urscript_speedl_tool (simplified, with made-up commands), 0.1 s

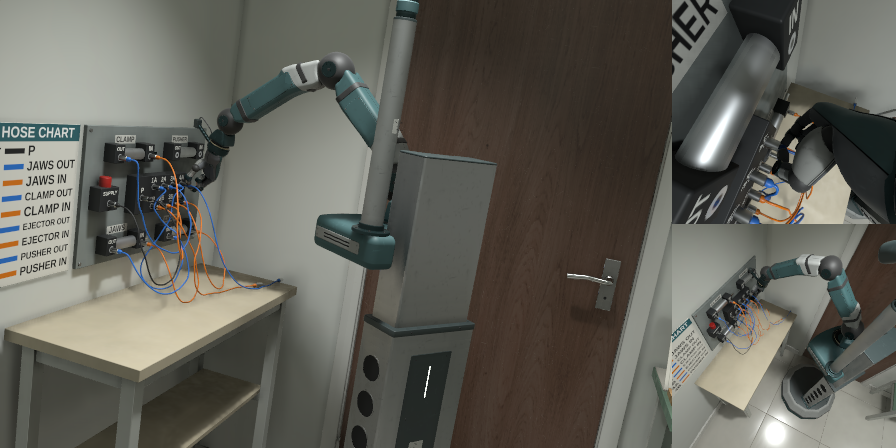R -396 310 1972, -61 70 -37, 28 62 73, 0, tips 16 37 105, 18 57 108, 7 45 63. Base. Camera 602, 3 18 98, 99 -15 0

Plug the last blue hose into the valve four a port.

speedl(in_tool([0.000, 0.000, 0.000, 0.00, 0.00, 0.00]), a=5)
rq_move(255)
set_thumb([0.000, 0.000, 0.000])
set_index([0.000, 0.000, 0.000])
set_middle([0.000, 0.000, 0.000])
set_base([0.000, 0.000, 0.00])
